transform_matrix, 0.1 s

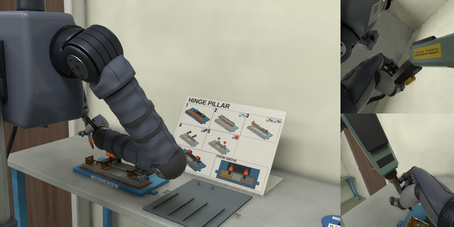R 351 197 157, -3 91 -42, 86 23 44, 20, tips 15 21 124, 15 69 126, 6 43 74, -10 40 66, -22 40 59. L 300 224 377, 85 -14 51, 43 75 -51, 30, tips 15 -22 124, 21 -67 125, 4 -67 125, -13 -67 122, -28 -88 110. Base. Camera -451 -894 535, 74 63 -23, 65 -76 3
right matrix: -0.501 0.865 -0.030 0.351 0.350 0.234 0.907 0.197 0.791 0.444 -0.421 0.157; gripper: 0.020; thumb: 0.015 0.021 0.124; index: 0.015 0.069 0.126; middle: 0.006 0.043 0.074; ring: -0.010 0.040 0.066; little: -0.022 0.040 0.059
left matrix: 0.305 0.429 0.850 0.300 -0.651 0.745 -0.143 0.224 -0.695 -0.510 0.507 0.377; gripper: 0.030; thumb: 0.015 -0.022 0.124; index: 0.021 -0.067 0.125; middle: 0.004 -0.067 0.125; ring: -0.013 -0.067 0.122; little: -0.028 -0.088 0.110
base: 0.000 0.000 0.000

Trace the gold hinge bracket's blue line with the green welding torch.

right matrix: -0.501 0.865 -0.030 0.350 0.350 0.234 0.907 0.196 0.791 0.444 -0.420 0.157; gripper: 0.014; thumb: 0.015 0.025 0.124; index: 0.015 0.063 0.126; middle: 0.007 0.044 0.074; little: -0.021 0.040 0.059
left matrix: 0.306 0.432 0.848 0.301 -0.650 0.746 -0.145 0.223 -0.695 -0.507 0.509 0.379; gripper: 0.015; thumb: 0.014 -0.053 0.114; index: 0.021 -0.054 0.120; middle: 0.004 -0.060 0.122; ring: -0.012 -0.064 0.120; little: -0.028 -0.089 0.110
base: 0.000 0.000 0.001
